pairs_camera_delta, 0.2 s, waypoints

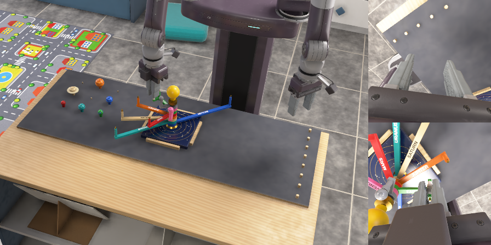R -107 -105 1652, -4 74 67, -72 -49 49, 12. L 374 -47 1545, -4 75 66, -86 31 -41, 54. Base. Camera 1156, 5 -74 -67

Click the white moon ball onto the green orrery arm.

R: position x=+0 y=+5 z=+5 grip=-12 | L: position x=+0 y=+0 z=+0 | base forward=+0 left=+0 turn_left=+0.0
